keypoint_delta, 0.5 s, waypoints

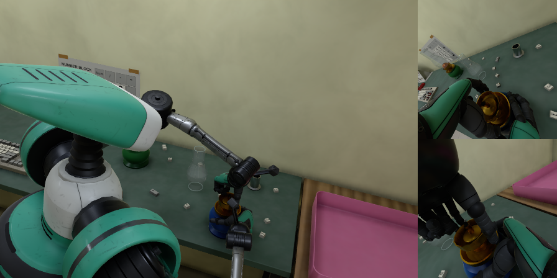R 154 805 916, -46 51 73, 84 0 54, 96, tips 16 -20 118, 22 98 127, 5 101 127, -11 101 123, -28 99 105. L 148 742 913, 1 100 0, 30 -1 -95, 81, tips 15 1 124, 23 -94 125, 7 -95 125, -10 -40 66, -22 -39 59. Base. Camera 868, 5 49 87, 99 -11 0

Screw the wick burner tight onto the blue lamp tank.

R500504501504500503495501497t499514505i497484502m500492500r500498500l500500500 L500501499550500548444500452t500500500i500500500m500500500r500500500l500500500 B500500500
